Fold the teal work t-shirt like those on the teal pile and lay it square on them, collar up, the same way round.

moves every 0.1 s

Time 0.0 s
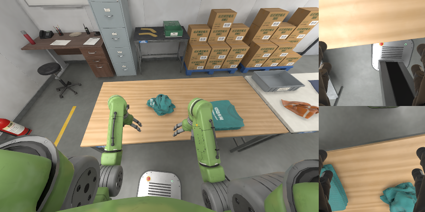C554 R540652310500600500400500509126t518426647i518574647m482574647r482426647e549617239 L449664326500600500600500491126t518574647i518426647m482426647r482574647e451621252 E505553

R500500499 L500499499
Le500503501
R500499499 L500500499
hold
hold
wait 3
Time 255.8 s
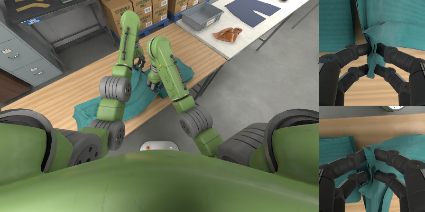C566 R495633337494600496420492440003t518490644i518509644m482509644r482490644e532598276 L463634377494600496420492440002t519511644i518493643m482492643r482509644e457589305 E500566

hold
hold
hold
hold
hold
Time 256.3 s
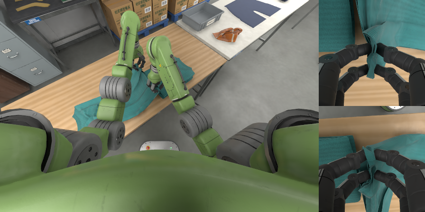C566 R495634337494600496420492440003t518490644i518509644m482509644r482490644e533598276 L463634377494600496420493440002t519511644i518493643m482492643r482509644e458589305 E500566

hold
hold
hold
hold
B503496500
B509489502
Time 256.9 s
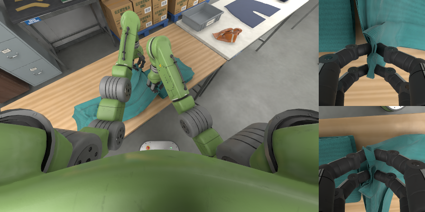C566 R495633337494600496420493440003t518490644i518509644m482509644r482490644e533598276 L463634378494600496420493440002t519511644i518493643m482492643r482509644e458589306 E500566

B517479503
B525469504
B531461506
B536456507
B539453507
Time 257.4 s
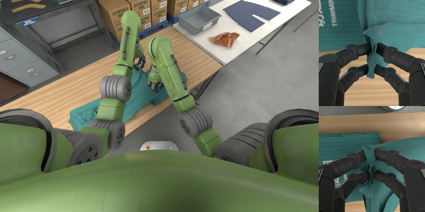C566 R495634337494600496420492440003t518490644i518509644m482509644r482490644e530598274 L463634378494600496420492440002t519511644i518493643m482492643r482509644e455589304 E500566

B540453507
B538454507
Lr500468480 B535457506
B530463506
B524471505
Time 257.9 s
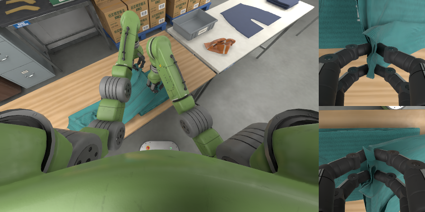C567 R494634336493600495420492440003t518490644i518509644m482509644r482490644e530598273 L463634377493600496420492440002t519511644i518493643m482492643r482509644e455589303 E500566

B517479503
B509489501
hold
hold
hold
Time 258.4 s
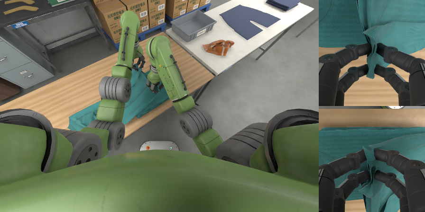C566 R495633337494600496420492440003t518490644i518509644m482509644r482490644e533598276 L463633377494600496420493440002t519511644i518493643m482492643r482509644e458589305 E500566

hold
hold
hold
hold
hold
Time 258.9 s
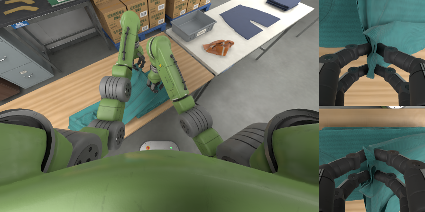C566 R495634337494600495420492440003t518490644i518509644m482509644r482490644e532598275 L463634377494600496420492440002t519511644i518493643m482492643r482509644e457589305 E500566

hold
hold
hold
hold
hold
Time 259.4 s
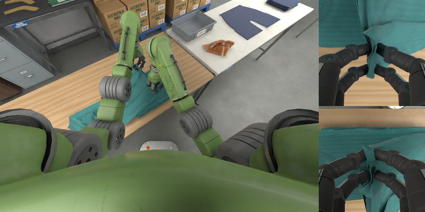C566 R495634337494600496420492440003t518490644i518509644m482509644r482490644e533598276 L463634377494600496420492440002t519511644i518493643m482492643r482509644e458589305 E500566

hold
R502500499 L502500499
R503502500 L503502499
R506505501 L506504501
R510507502 L509507502
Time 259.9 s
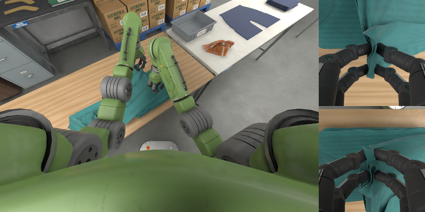C566 R497635338494600496420492440003t518490644i518509644m482509644r482490644e533599276 L465635378494600496420492440002t519511644i518493643m482492643r482509644e458590306 E500566

R513511503 L512510503
R514514504 L515513504
R514515505 L515514505500501500500
R513515506 L513515506
R512516507e504507502 L511516506
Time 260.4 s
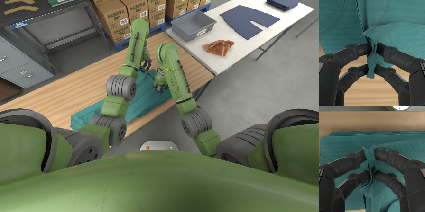C566 R504643341494600495420492440003t518490644i518509644m482509644r482490644e536605276 L472643381494600495420492441002t519511644i518493643m482492643r482509644e462592309 E500566

R511517507e504505502 L510516507e503503504
R510518507 L509517507
R509517507e502506504 L508517507
R507517508 L507517507
R507518508 L506518507501499500500
